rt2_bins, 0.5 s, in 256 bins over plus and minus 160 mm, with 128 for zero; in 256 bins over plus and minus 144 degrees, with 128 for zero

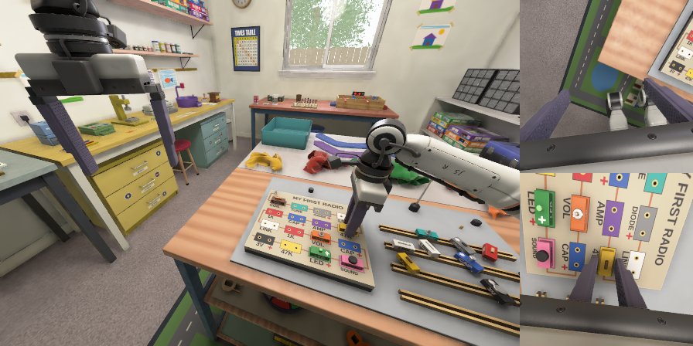R 423 -336 52, 0 1 -100, 85 -53 0, 29. L 486 147 277, 0 0 -100, 0 -100 0, 128. Base. Camera 157 -20 431, 83 -19 -53, -22 -97 0

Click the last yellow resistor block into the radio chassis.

0 119 121 150 128 128 122 197 128 128 128 128 128 128 0 128 128 128
